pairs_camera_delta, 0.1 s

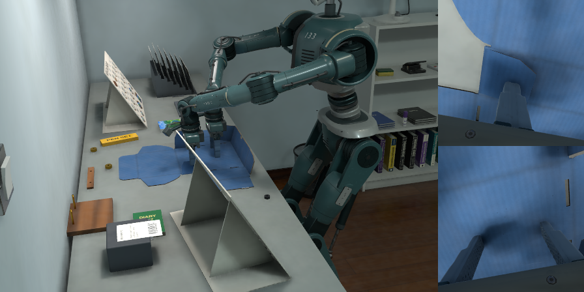R -15 14 1897, 4 92 40, -19 -38 90, 80. L -94 56 1781, 4 92 40, -18 -39 90, 0. Base. Camera 786, -4 -92 -40

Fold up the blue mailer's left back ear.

R: position x=+1 y=+10 z=+5 rotation rx=-0.8 ry=-0.1 rz=-0.3 grip=-1 | L: position x=-1 y=-14 z=-19 rotation rx=+0.7 ry=+5.0 rz=+2.9 | base forward=+0 left=+0 turn_left=+0.0
